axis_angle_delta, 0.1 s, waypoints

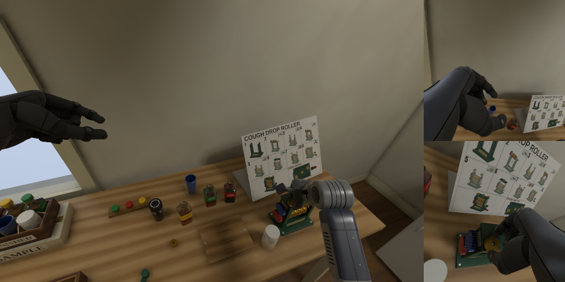R 509 -259 173, 0 1 -100, 99 -14 -1, 6, tips 10 35 122, 16 68 124, 6 44 67, -10 40 60, -21 39 54. L 377 205 572, 41 -71 -57, -87 -50 0, 19, tips 15 -23 124, 15 -70 126, 6 -44 74, -10 -40 66, -21 -39 59. Base. Camera 117 4 754, 78 3 -63, 4 -100 0

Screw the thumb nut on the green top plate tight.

right position: 0.3 -0.1 0.2; rotation: -0.05 -0.02 -1.00 10.1; gripper: 0.0; thumb: 1.4 4.8 -3.2; index: 1.3 -5.5 -3.8; middle: 0.0 0.0 -0.3; ring: 0.0 0.1 -0.2; little: 0.0 0.0 -0.1
left position: 0.1 0.0 0.0; rotation: -0.59 -0.17 -0.79 0.5; gripper: 1.9; thumb: 0.0 0.0 0.1; index: 0.0 0.0 0.0; middle: 0.0 0.0 0.0; ring: 0.0 0.0 -0.1; little: 0.0 0.0 0.0
base: 0.0 0.0 0.0
